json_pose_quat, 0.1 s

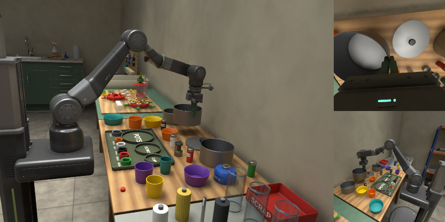R 707 79 142, 0 0 -100, -1 -100 0, 4. Base. Camera 142 -1135 533, 31 91 -28, 95 -30 6
{"arm": {"position": [0.707, 0.079, 0.142], "rotation": [0.002, 1.000, -0.004, 0.000], "gripper": 0.004}, "base": [0.000, 0.000, 0.000]}

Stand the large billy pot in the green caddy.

{"arm": {"position": [0.666, 0.072, 0.173], "rotation": [0.000, 1.000, -0.005, -0.001], "gripper": 0.000}}
